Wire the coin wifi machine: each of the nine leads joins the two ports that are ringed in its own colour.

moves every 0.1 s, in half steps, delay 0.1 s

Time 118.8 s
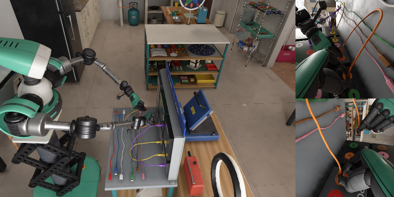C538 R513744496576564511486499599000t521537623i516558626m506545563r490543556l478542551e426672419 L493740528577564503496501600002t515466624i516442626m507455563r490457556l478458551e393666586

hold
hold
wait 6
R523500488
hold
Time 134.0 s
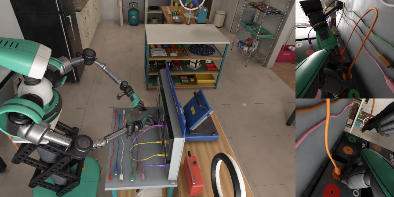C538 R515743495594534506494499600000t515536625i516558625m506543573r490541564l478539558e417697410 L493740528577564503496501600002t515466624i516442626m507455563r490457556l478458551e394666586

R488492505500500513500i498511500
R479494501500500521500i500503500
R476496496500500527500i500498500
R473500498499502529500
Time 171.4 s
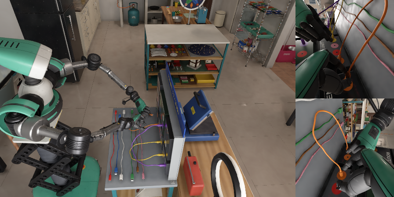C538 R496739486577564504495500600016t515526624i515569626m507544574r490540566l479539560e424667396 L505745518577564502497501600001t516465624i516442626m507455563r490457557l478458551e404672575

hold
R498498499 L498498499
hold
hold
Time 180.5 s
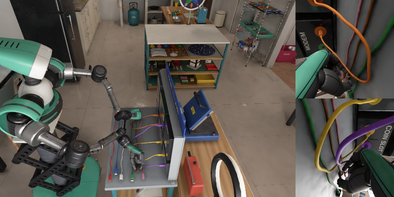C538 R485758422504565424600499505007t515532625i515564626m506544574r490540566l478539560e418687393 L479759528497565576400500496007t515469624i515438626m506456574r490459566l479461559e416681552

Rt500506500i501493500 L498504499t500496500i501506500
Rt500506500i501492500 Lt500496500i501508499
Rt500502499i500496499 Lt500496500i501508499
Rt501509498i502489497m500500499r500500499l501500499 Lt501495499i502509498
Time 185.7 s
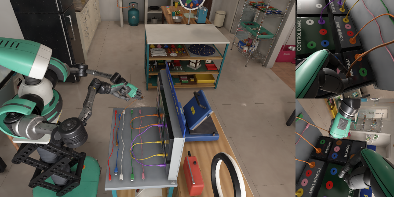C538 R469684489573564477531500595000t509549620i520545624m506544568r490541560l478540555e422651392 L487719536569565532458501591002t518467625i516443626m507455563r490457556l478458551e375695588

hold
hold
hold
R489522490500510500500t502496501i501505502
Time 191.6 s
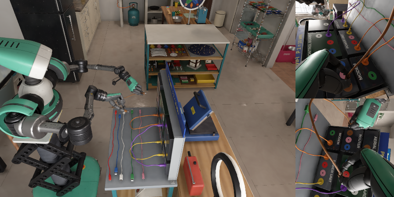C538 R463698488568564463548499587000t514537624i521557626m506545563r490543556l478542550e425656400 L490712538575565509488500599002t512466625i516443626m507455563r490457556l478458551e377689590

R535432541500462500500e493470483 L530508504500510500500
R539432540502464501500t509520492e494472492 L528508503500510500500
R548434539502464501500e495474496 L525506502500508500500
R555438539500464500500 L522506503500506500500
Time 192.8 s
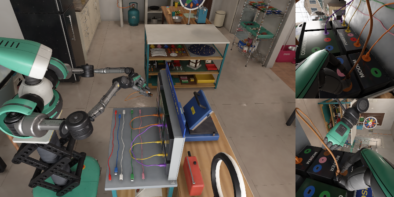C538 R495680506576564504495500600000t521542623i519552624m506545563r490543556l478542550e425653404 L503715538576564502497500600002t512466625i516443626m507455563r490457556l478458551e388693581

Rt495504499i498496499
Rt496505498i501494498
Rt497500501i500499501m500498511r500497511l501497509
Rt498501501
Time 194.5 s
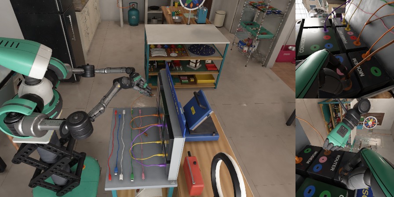C538 R495680506577564504495500600000t515541624i517552626m507544568r490541560l479541554e425653404 L505715538575566505494500600002t512466625i516443626m507455563r490457556l478458551e390692580

Ri501496499l500500501
hold
L504500499501496498500
Rt500504498 L511500497501492496500
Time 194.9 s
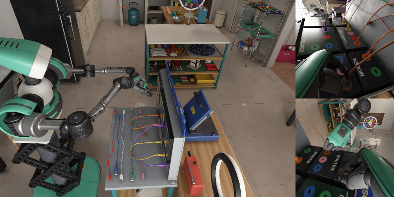C538 R495680506577564504495500600000t515541624i517552626m507544568r490541560l479541555e425653404 L505715538574567505493500600002t512466625i516443626m507455563r490457556l478458551e390692580

L511500497501492496500
L509498499
Ri500497499 L506498500
L508498501
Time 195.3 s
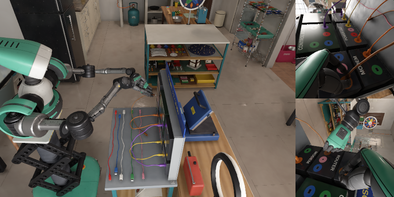C538 R495680506577564504495500600000t516540624i517552626m507544568r490541560l478541555e425653404 L507715538575565509489500599002t512466625i516443626m507455563r490457556l478458551e391693579

L508500501
L507500498
L506500500t502487496
Rt500504498 Lt502485496i503513496
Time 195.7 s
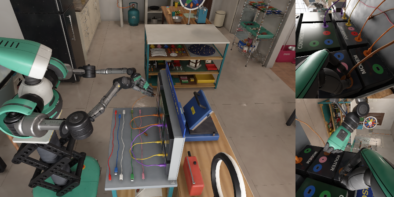C538 R495680506577564504495500600000t515540624i517551626m507544568r490541560l478541555e425653404 L508715538575565508489500599002t513467625i516443626m507455563r490457556l478458551e392693578

Ri501499499 Lt502484495i503516495
Lt502482494i503518493
Lt501481493i502521492
Lt502480493i502521491
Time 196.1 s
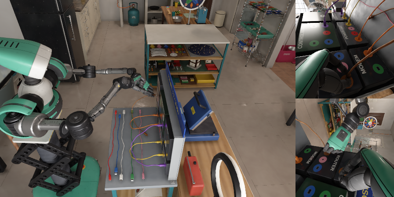C538 R495680506577564504495500600000t515539624i518550625m507544568r490541560l478541555e425653404 L509715538575565509489500599001t514466625i518443627m507455563r490457556l478458551e392693578

Lt503472489i504528487
L506498502t505468485i506532483
L510498503t505467485i505532483
Ri500501500 L512500502
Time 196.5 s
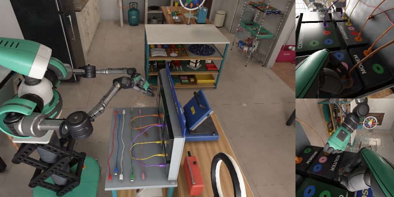C538 R495680506577564504495500600000t515539624i518550625m507544568r490541560l478541555e425653404 L509715538575565509489500599001t512465624i516444626m507455563r490457556l478458551e393693578

L514500502
L512500502
Rt500505499 L514500502
L518500504
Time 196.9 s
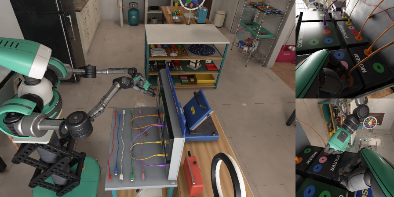C538 R494680506577564504495500600000t515539624i518550625m507544568r490541560l478541555e425653404 L510715539575566508489500599000t512465624i516444626m507455563r490457556l478458551e394693577

L520502504
Rt500504498 L522502505
Ri500502500m500499501r500500501 L522502505
L518500504
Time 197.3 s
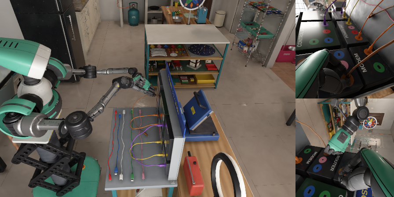C538 R494680506577564504495500600000t515538624i518550625m507544568r490541560l478541555e425653404 L511715539575566508489500599000t512465624i516444626m507455563r490457556l478458551e395692576

Ri500501500m500500501
hold
hold
Rm500500499r500500499 L506500502
L498500499500500500500t504475490i504525488
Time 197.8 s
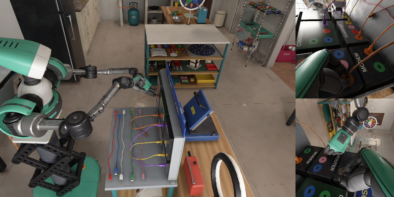C538 R494680506577564504495500600000t515538624i518549625m507544569r490541561l478541555e425653404 L511715539575566508489500599000t513465624i516444626m507455563r490457556l478458551e395693576

L498498499t502491498i501509497
L498498499t501500500i500499500
Rt499505499i500502500 Lt501501500
Ri500502500 Lt501502500i500499500
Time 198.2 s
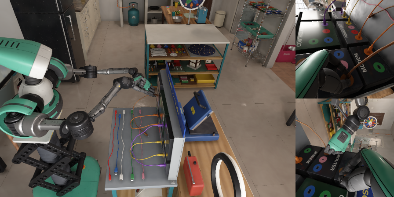C538 R495680506577564504495500600000t515538624i518549625m507544568r490541560l479541555e425653404 L511715539575566508489500599003t512467625i516442627m507455563r490457556l478458551e394692577

Ri500502500 Lt501502500i500498500
Rt500504498 Lt501504499i499493499m500500502r500501501l500501501
Lt502510499i499489499r500503503l500500503
Lt502507500i499491499m500501507r500502506l500501504
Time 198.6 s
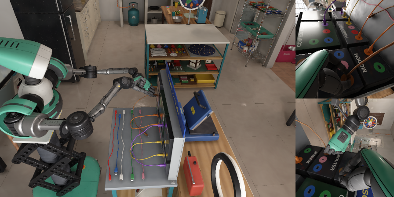C538 R495680506577564504495500600000t515538624i518550625m507544568r490541560l479541555e425653404 L511715538575566508489500599008t513470624i516438626m507455564r490458557l478458551e394692577

Lt501503500m500501504r500501504l501502506
Li500499500m500501507r500500503
Ri500502500 Lm500500505r500500502l500501502
R499498497i500502500 L497496501m500500505r500500502l500500502
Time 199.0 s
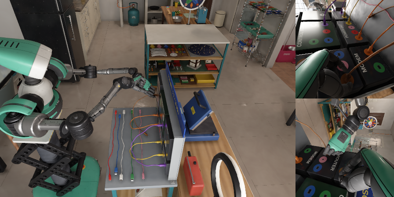C538 R495680506577564504495500600000t515538623i518550625m507544568r490541560l479541555e425653404 L511715538575566508489500599016t514475624i515431626m507457571r490460562l479460557e394692577

R495496490t499499500i499507501m500500502r500500501l500499501 L484488499r500500502
R491494482t499489501i498516502m500500504r500499504l500500502 L469480498500498500500r500500502
R491496476t499484500i497524502m500500506r500499505l500500503 L457476496499490502500r500500502
R493498470t500486500i498519500r500500504l500500502 L455474496497482501500r500500502l501501501
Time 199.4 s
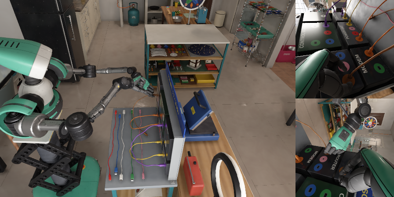C538 R494680504577564504495500600003t514533624i517557627m507544571r490540563l478540557e425653401 L507712539575566509488500599016t514475624i516431626m507457574r490460564l478460559e390691581

R496498467t500493500i499509498r500500502 L454482491497474503500
R497498465l500499501 L456488488494466504500t501503500i500498500
R496498461t500501500 L459500484494464504500
R495498458 L464512482494464504500
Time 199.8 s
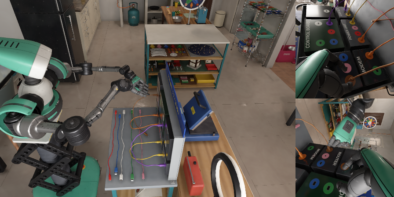C538 R493679497577564504495499600020t514523624i516571626m507544574r490540566l478540559e423653394 L497709537570568523467502595018t515476624i516430626m507457574r490460566l479461560e383690586

R493498458i499499500l501500501 L468520481494462504500t500501500
R495500458 L470522482494462504500
R495500458 L472522482494462504500
R494498460t501501501e482494465 L474522483494462504500
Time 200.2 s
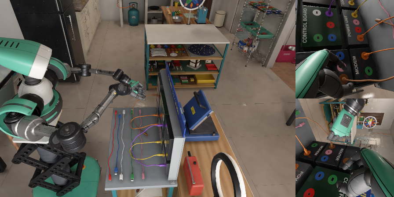C538 R492679488577564504495500600019t514524624i515570626m507544574r490540566l479539559e420654386 L490713534559571537443504582020t515478624i516429626m507456574r490460566l479461560e382695584

R494496460 L474522483496462505500
R494498460 L474522483496462505500
R494500460 L474522483495462503500
R495498463 L475524486495462503500e514524471
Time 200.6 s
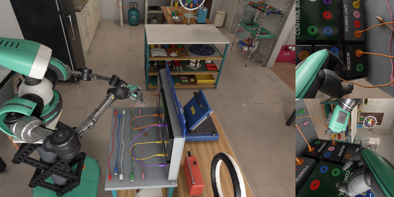C538 R491679479577564504495500600018t515525625i515570626m507544574r490540566l479539560e416654379 L483718531545575549423505563020t515478624i516429626m507456574r490460566l479461560e384702578

R494498467 L477526486496462505500
R495500469 L479528487496464505500
R496506473 L481532487496464505500
R497510476 L482534490496462505500
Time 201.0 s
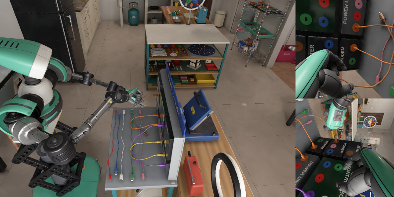C538 R490679472577564504495499600018t515525625i515570626m507544574r490540566l479539560e412655374 L478724528528578556408504540020t515478624i516429626m507456574r490460566l479461560e387707571

R497514482 L484536491494462504500
R498516487 L486538491494464504500
R498518493 L490542492497464503500
R499516496 L494544494497466503500
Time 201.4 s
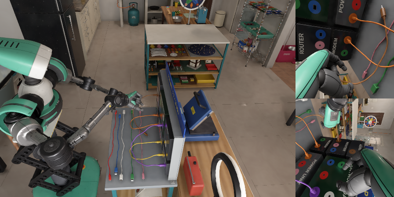C538 R489682468577564504495500600017t515525625i515570626m507544574r490540566l479539560e411656371 L474732527509581558401502513020t515478624i516429626m507456574r490460566l479461560e389712562

R501516498 L497544497497474503500
R500514500 L498536499497484501500
L500522500499492502500
L500506500
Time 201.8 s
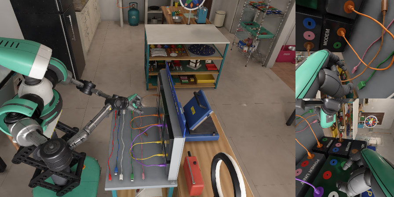C538 R490686468577564504495500600017t515525625i515570626m507544574r490540566l479539560e411657371 L473741526498582557400500496020t515478624i516429626m507456574r490460566l479461560e390715557

hold
hold
L499512510
L498524518501500498500t500498500i500502500
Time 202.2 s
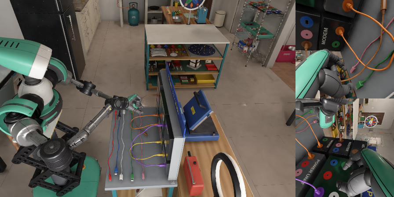C538 R489685468577564504495500600017t515525625i515570626m507544574r490540566l479539560e411657371 L473741526497582557400500496020t515478624i516429626m507456574r490460566l479461560e390715557

R500500500 L498530525t500496500i500504499l500500499
L499530523t500498500i500502500
L498526518t500496500i500505500
L498518512t500496500
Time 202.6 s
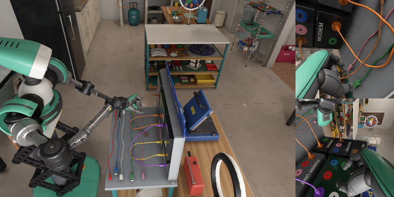C538 R489686468577564504495500600017t515525625i515570626m507544574r490540566l479539560e411657371 L473748531498582557400501495016t515475624i516432625m507456574r490460566l479461559e386716560

Li500505500
L499502502t500496500i500505500
Lt500497500i500505500
Lt499497500i500505500
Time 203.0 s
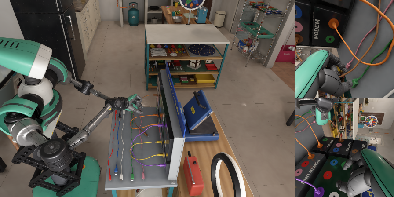C538 R490686468577564504495500600017t515525625i515570626m507544574r490540566l479539560e411657371 L473750532498582557400501495008t516470624i516438626m507456574r490460566l479461559e386716560

Lt499497500i500505500
Lt500496500i501505500
L499498508t500496500i501506500
L501498517t500496500i501506500
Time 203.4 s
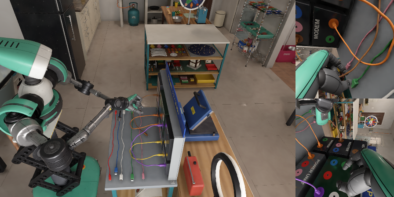C538 R490686468577564504495500600017t515525625i515570626m507544574r490540566l479539560e411657371 L473750532498582557400501496001t515466624i516444626m507456574r490460566l479461559e386716560

L501498530t500496500
L500498540t500496500
L499496548t500496500i500504499e486486536
L498496552t500496500i501505498
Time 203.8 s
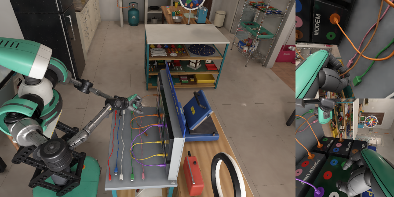C538 R490686468577564504495500600017t515525625i515570626m507544574r490540566l479539560e411658371 L473749539498582557400501495000t515462624i517448626m507456574r490460566l479461559e383714566

L499496554t500495500i501504499
L500496552t500494500
L499496548t500493499
L499496542t500493499
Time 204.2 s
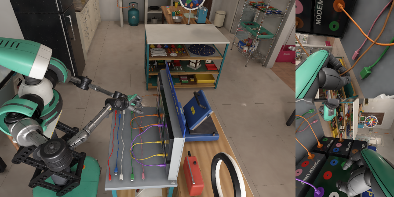C538 R490686468577564504495500600017t515525625i515570626m507544574r490540566l479539560e411658371 L473749550498582557400501496000t515460625i517449626m507456574r490460566l479461559e380711572

L499498529t500494498i500505499
L500500519t501490496i501509497m500500497r500500498l500499498
L499500508t501489496i501511496r500500497l501500497
Lm500500497r500500497l501500497
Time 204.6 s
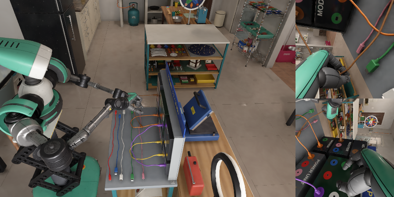C538 R490686468577564504495500600017t515525625i515570626m507544574r490540566l479539560e411658371 L473748556498582557400501496000t514458625i517448626m507456573r490460565l479461558e378710574

Li502511496m500500497r500500497l501500498
Lm500500497r500500497l500500498
Lm500500497r500500497l500500498
Lm500500497r500500497l500500498
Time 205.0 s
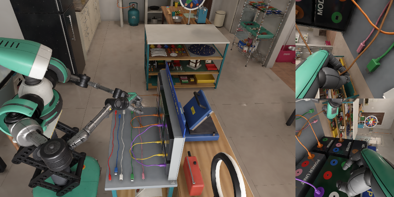C538 R490686468577564504495500600017t515525625i515570626m507544574r490540566l479539560e411658371 L473748556498582557400501496000t514458625i517449626m507456569r490460561l479461555e378710574

Lm500500497r500500497l500499498
Lm500500497l500499498
Lm500500497r500499498l500499498
hold
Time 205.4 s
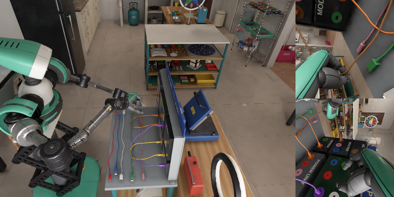C538 R490686468577564504495500600017t515525625i515570626m507544574r490540566l479539560e411658371 L473748556498582557400501496000t514458625i517449626m507456564r490460558l479460552e378710574

Lm500499498r500499498l500499499
Lr500499499l500499499
hold
Lr499499499
Lr499499499
Lr499499499
Lr500499499
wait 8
L508500490
L515500480
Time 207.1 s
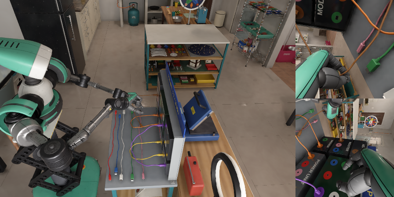C538 R489686468577564504495500600017t515525625i515570626m507544574r490540566l479539560e411658371 L473748555498582557400501496000t514458625i517449626m507455563r490457556l478459551e379710574

L512498483t501496498i500504498m500500502r500501502l500501501
Lt501508499i499491500m500502507r500502507l501502505
Lt501516500i499483500m500501507r500502506l501503506
Lt501516500i499484500l501501507
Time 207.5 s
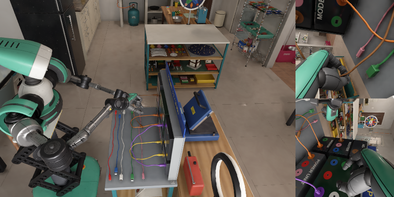C538 R490686468577564504495500600017t515525625i515570626m507544574r490540566l479539560e411658371 L475748553498582557400501495001t515465624i516442625m507457569r490459561l479461555e380711572

Lt500511500i499489500m500500502r500500503l500500505
L500500500m500500502r500500504l500499505
Lr500500505
Lm499500502r500500505
